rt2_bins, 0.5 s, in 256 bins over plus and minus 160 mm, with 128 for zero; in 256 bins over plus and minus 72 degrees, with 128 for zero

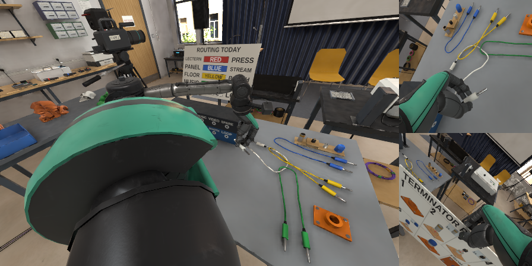R 582 -330 372, -6 0 -100, 71 70 -4, 0, tips 15 40 125, 21 53 126, 4 51 123, -12 48 122, -27 48 108. L 326 383 109, -42 -7 -91, -90 -6 42, 9, tips 14 -34 125, 24 -59 125, 6 -59 125, -10 -43 56, -22 -42 51. Base. Head 69 37. Camera 72 81 480, 23 74 -63, 93 -36 -9

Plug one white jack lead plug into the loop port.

0 128 128 128 128 128 128 255 128 128 128 128 128 128 128 128 128 128 128 128 128 128 128 111 139 125 128 132 195 255 128 128 128 128 128 128 128 128 128 128 128 128 128 128 128 128 128 128 128 128
